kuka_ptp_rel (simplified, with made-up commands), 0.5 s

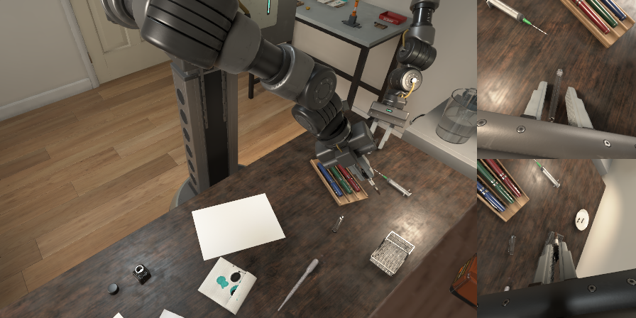R joints 105 6 -127 104 -24 -21 -140, 562 52 182, 41 49 -77, 48 60 64, 9. L joints 74 69 -123 111 -15 1 -127, 407 329 19, 24 -55 -80, -92 -39 0, 31. Torso joints 734. Base. Camera 823 -438 707, -60 37 -71, 52 85 0

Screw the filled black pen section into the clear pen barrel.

R: PTP_REL {A1 -0.04, A2 0.07, A3 -0.04, A4 0.04, A5 0.05, A6 -0.05, A7 -0.08}
R: GRIP(0.0)
L: PTP_REL {A1 -0.09, A2 -0.05, A3 0.02, A4 -0.07, A5 0.07, A6 0.01, A7 -0.03}
